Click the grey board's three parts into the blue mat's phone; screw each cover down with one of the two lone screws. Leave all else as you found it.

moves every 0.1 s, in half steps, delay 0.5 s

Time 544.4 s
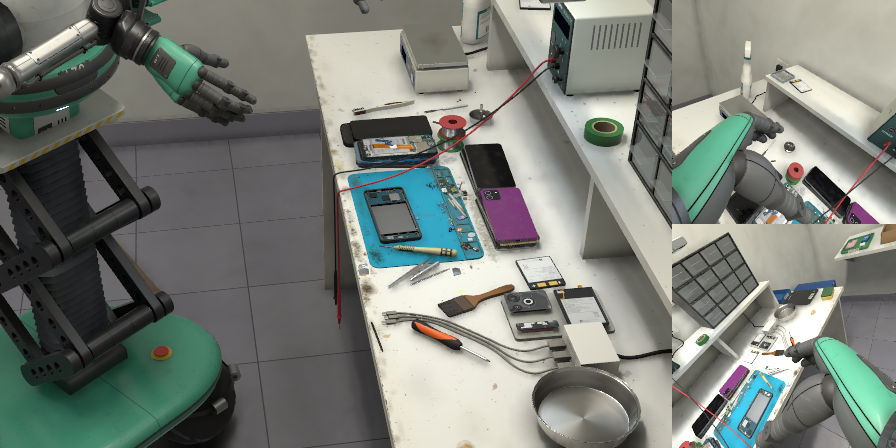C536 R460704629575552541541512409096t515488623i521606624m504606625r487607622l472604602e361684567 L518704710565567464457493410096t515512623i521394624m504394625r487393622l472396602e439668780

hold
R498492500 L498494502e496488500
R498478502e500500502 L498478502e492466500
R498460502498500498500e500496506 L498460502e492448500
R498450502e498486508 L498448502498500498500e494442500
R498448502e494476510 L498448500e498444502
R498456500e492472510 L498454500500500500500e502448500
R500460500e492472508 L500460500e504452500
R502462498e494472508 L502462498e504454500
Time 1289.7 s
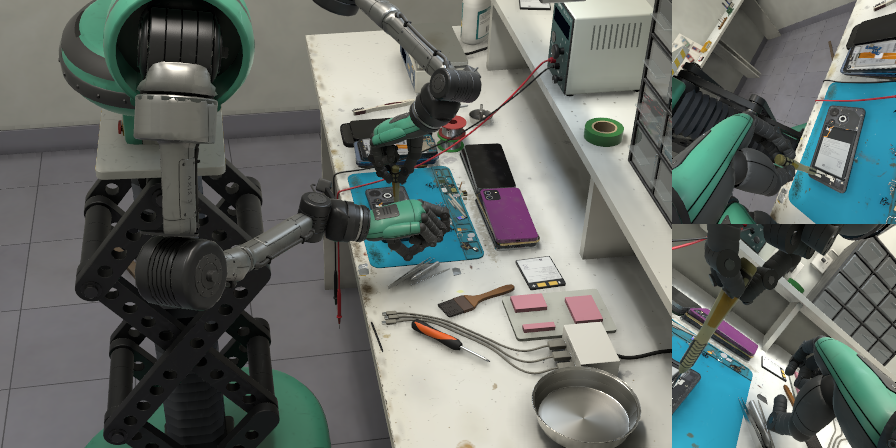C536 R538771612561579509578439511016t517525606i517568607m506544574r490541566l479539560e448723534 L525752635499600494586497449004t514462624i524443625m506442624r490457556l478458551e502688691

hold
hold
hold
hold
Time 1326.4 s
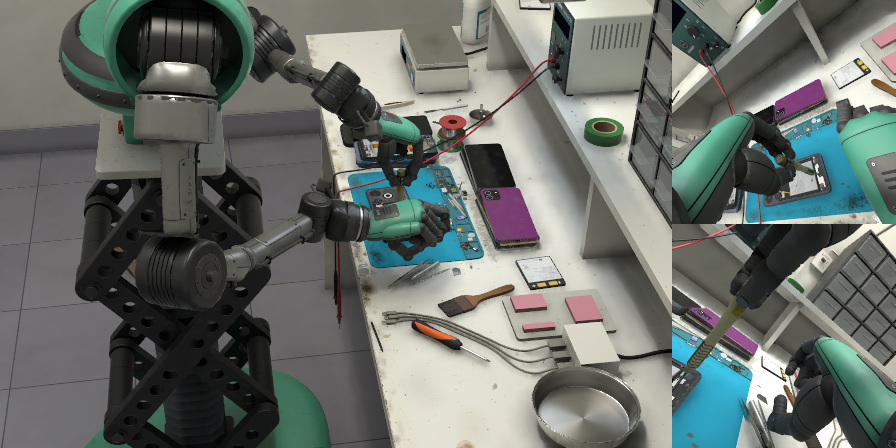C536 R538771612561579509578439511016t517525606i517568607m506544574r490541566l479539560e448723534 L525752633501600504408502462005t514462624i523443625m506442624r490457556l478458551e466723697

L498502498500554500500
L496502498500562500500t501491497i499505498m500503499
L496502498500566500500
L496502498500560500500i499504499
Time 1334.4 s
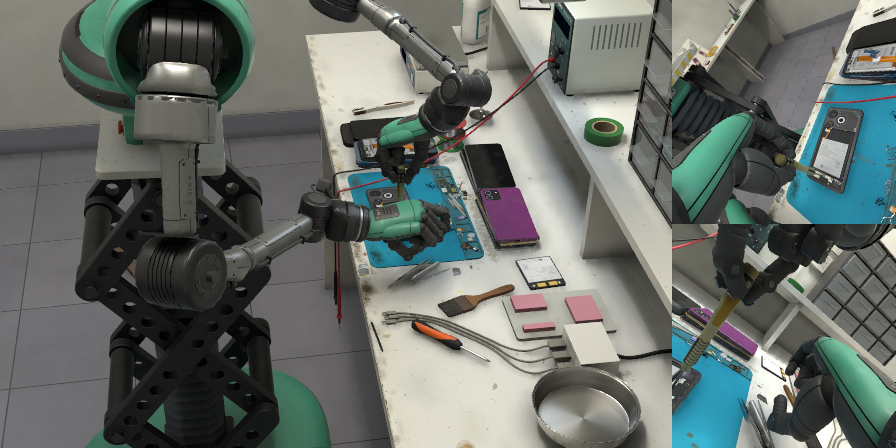C536 R538771612561579509578439511016t517525606i517568607m506544574r490541566l479539560e448723534 L527752635496600497586502449005t515462624i524443625m506442625r490457556l478458551e502689687

L502498502502454502500e507476518
L502500504502430502500e502478536
L500498502502412502500
L498498502502402502500e479508567
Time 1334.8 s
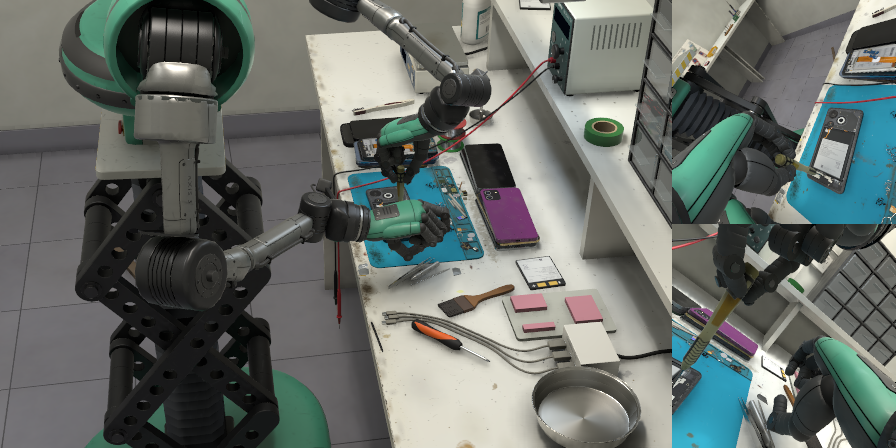C536 R538771612561579509578439511016t517525606i517568607m506544574r490541566l479539560e448723534 L527752635496600497587502450005t515462624i524443625m506442625r490457556l478458551e503688687

L498498504502400502500
L498498504502402502500
L498500502500402502500
L496500502500400502500
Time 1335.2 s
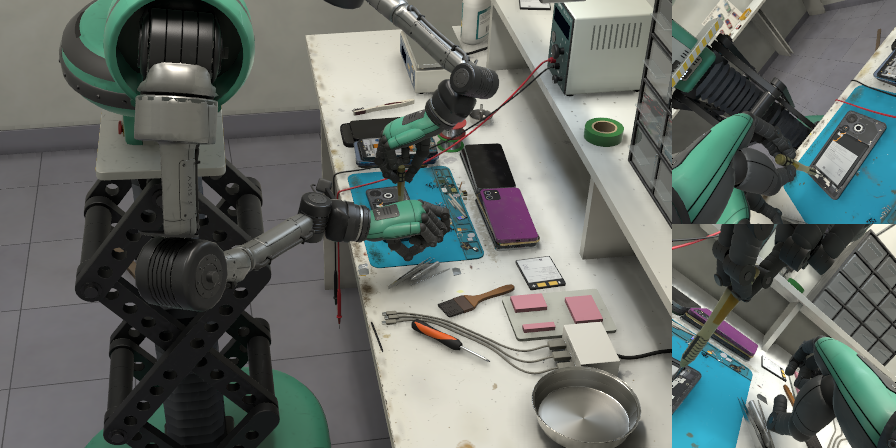C536 R538771612561579509578439511016t517525606i517568607m506544574r490541566l479539560e448724534 L527751635496600497600504496005t515462624i524443625m506442625r490457556l478458551e503685694

L496500502500400500500
L496498500502402500500
L496498500502402500500
L496498498500402500500
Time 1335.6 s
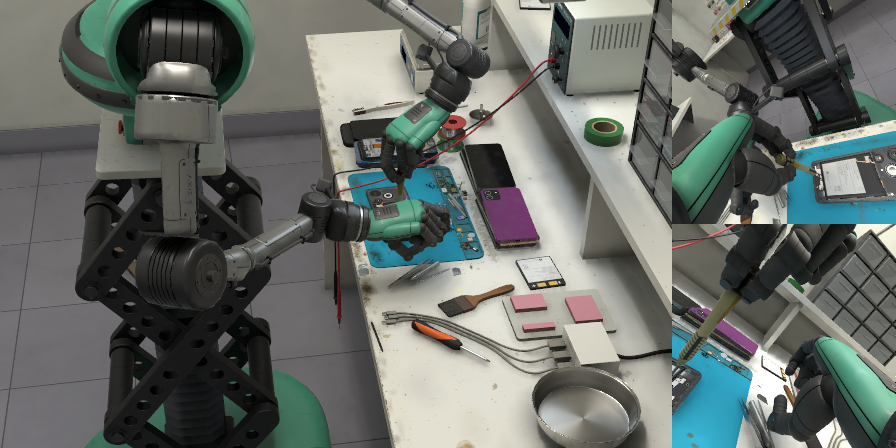C536 R538771612561579509578439511016t517525606i517568607m506544574r490541566l479539560e448723534 L527751636497600497577505563005t515462624i524443625m506442625r490457556l478458551e495688710

L494500498500406500500e448508540
L494498496500408500500e439542521
L496500496500406498500
L498500498502404498500e454558490
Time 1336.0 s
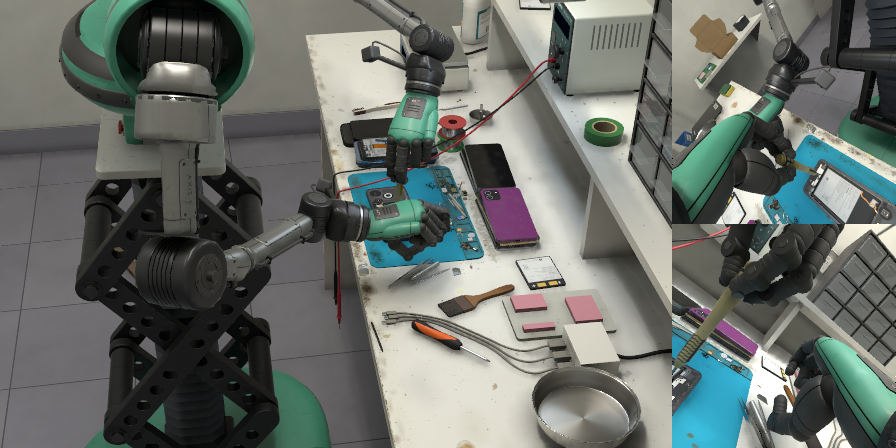C536 R538771612561579509578439511016t517525606i517568607m506544574r490541566l479539560e448723534 L526751636498600497515503599005t515462624i524443625m506442625r490457556l478458551e483689725

L500498496502402498500
L500498494502400498500
L500498494502400496500
L500498496502400498500e502566420
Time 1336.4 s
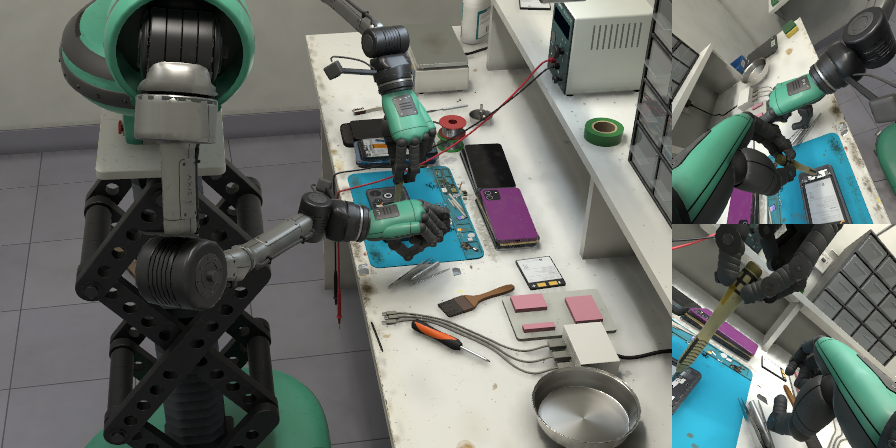C536 R538771612561579509578439511016t517525606i517568607m506544574r490541566l479539560e448723534 L525751636499600497448502585005t515462624i524443625m506442625r490457556l478458551e472695731

L500500496504400498500
L500500496504414498500
L500500496502434498500
L500500500502460500500
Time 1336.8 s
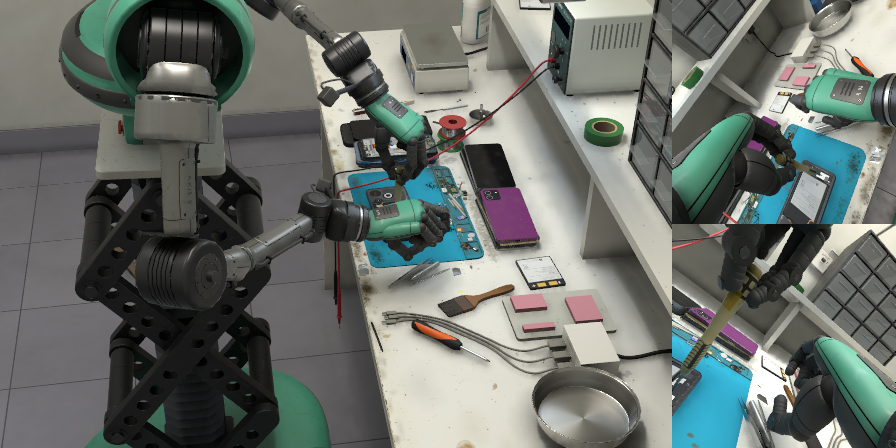C536 R538771612561579509578439511016t517525606i517568607m506544574r490541566l479539560e448723534 L525751635501600498404501529005t515462624i524443625m506442625r490457556l478458551e467709722

hold
hold
L498500500502500500500
hold
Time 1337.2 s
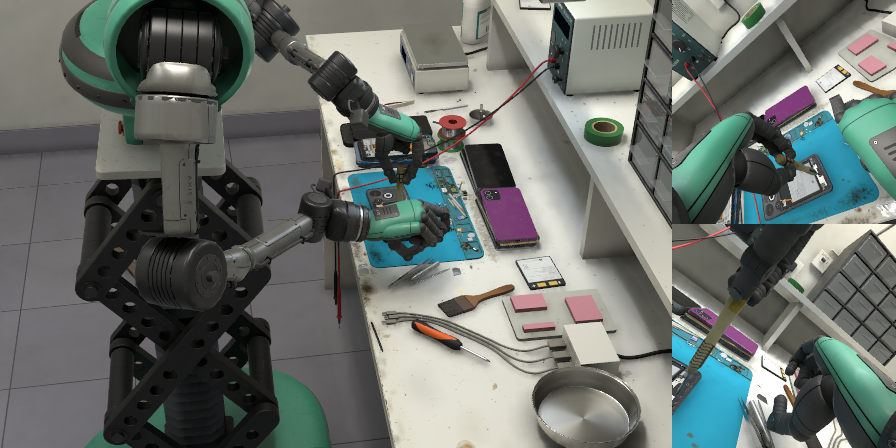C536 R538771612561579509578439511016t517525606i517568607m506544574r490541566l479539560e448724534 L525751634502600499405502468005t515462624i524443625m506442625r490457556l478458551e468719704

L500498498
L500498498504500500500
L500498498508500500500e514494493
L500498500508500500500
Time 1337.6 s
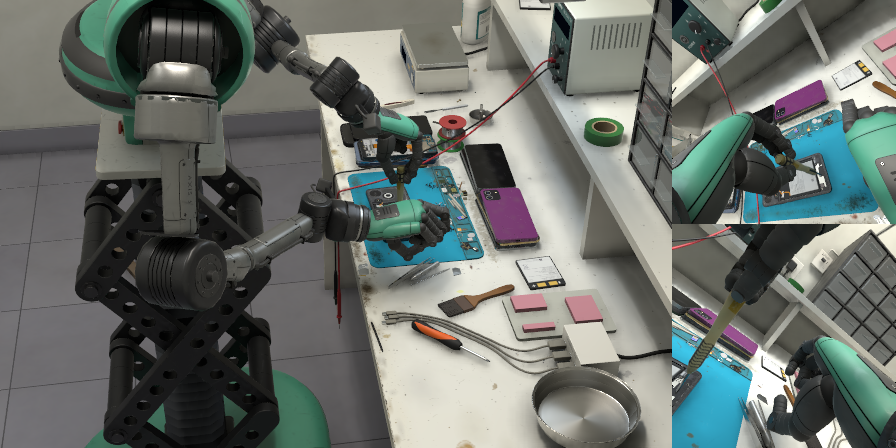C536 R538771612561579509578439511016t517525606i517568607m506544574r490541566l479539560e448723534 L525752634502600500408502462005t515462624i524443625m506442625r490457556l478458551e468720702

L500498500
hold
Lt501491497m500505497
L500500500
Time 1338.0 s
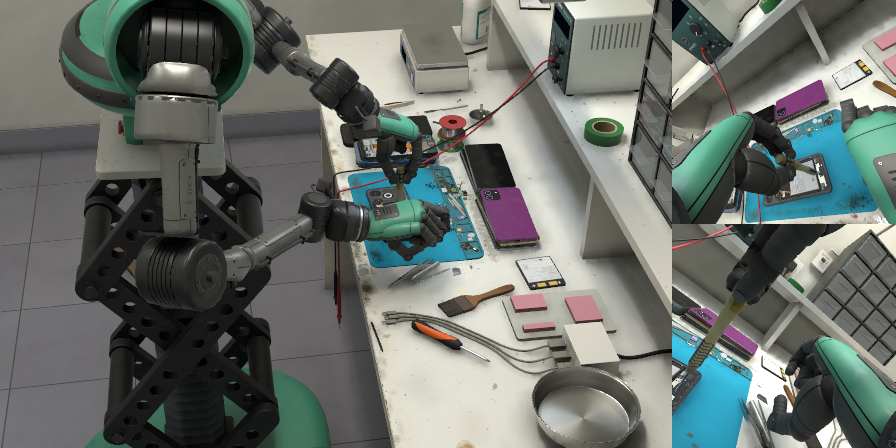C536 R538771612561579509578439511016t517525606i517568607m506544574r490541566l479539560e448723534 L525751634502600503408503462005t515462624i524443625m506442625r490457556l478458551e469720701

hold
hold
Lt501489497
L500500498i498506498
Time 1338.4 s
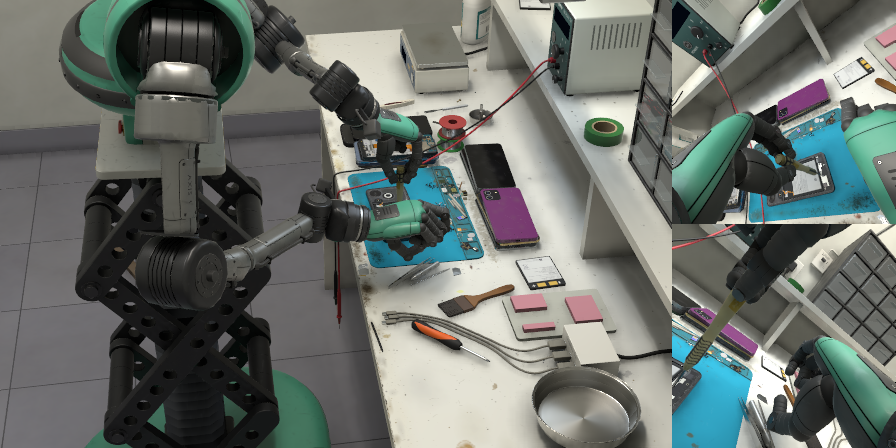C536 R538771612561579509578439511016t517525606i517568607m506544574r490541566l479539560e448723534 L525751634502600505408503462005t515462624i524443625m506442625r490457556l478458551e470720700

hold
L500502498
L500502500t501491497i499505498
L500502500t501492497m499504498
hold
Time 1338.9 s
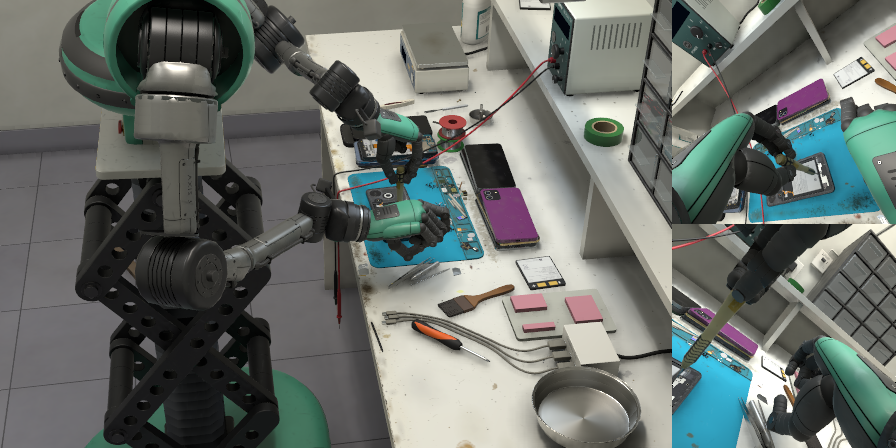C536 R538771612561579509578439511016t517525606i517568607m506544574r490541566l479539560e448723534 L525751634502600505408503462005t515462624i524443625m507442624r490457556l478458551e470720700

hold
L500500500t501490497m500505498
Lt501488496i498506498m500506498
Lt501487496i498507498
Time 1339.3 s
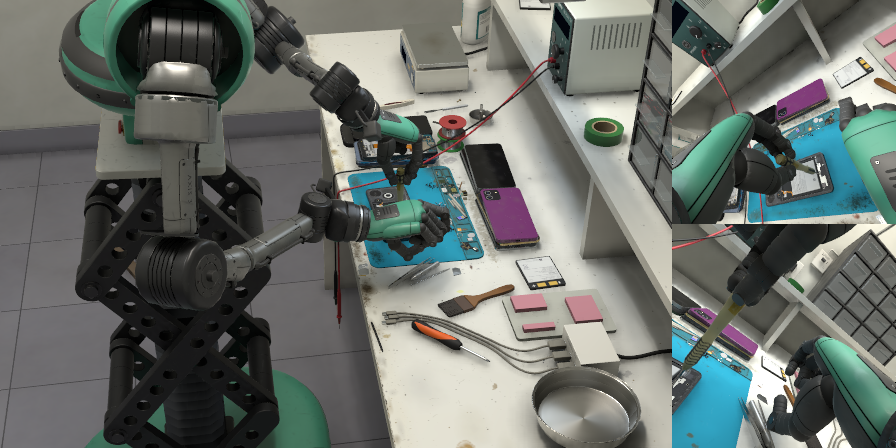C536 R538771612561579509578439511016t517525606i517568607m506544574r490541566l479539560e448723534 L525752634502600505408503462005t515462624i524443625m506442624r490457556l478458551e470720700

hold
L500500500t501488496i499507498
Lt501490497i499506498
Lt501491497i499505498m500504498
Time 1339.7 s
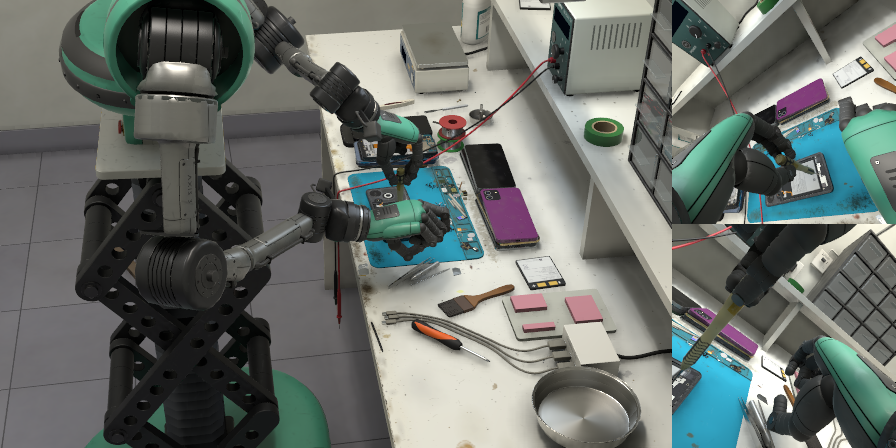C536 R538771612561579509578439511016t517525606i517568607m506544574r490541566l479539560e448723534 L525752634502600505408503462005t515462624i524443625m506442624r490457556l478458551e470720700

Lt500492497
Lt500493498
Li499504499
L500498500t501491497
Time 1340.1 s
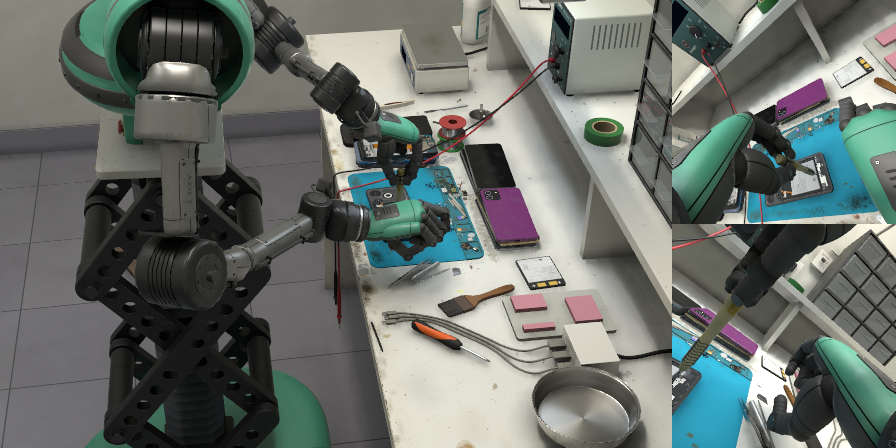C536 R538771612561579509578439511016t517525606i517568607m506544574r490541566l479539560e448723534 L525752634502600505408503462004t515462624i524443625m506442625r490457556l478458551e470720700

L500496500
L500494500t501492497
Li499505498
hold
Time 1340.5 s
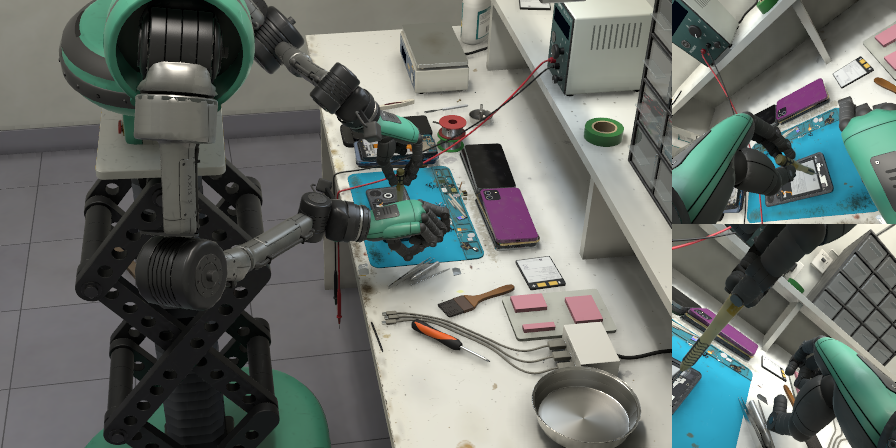C536 R538771612561579509578439511016t517525606i517568607m506544574r490541566l479539560e448723534 L525752634502600505408503462005t514463624i524443625m506443624r490457556l478458551e470720700

Lt500491497
Lt501488496i499506498m500505498
hold
Lt501487496
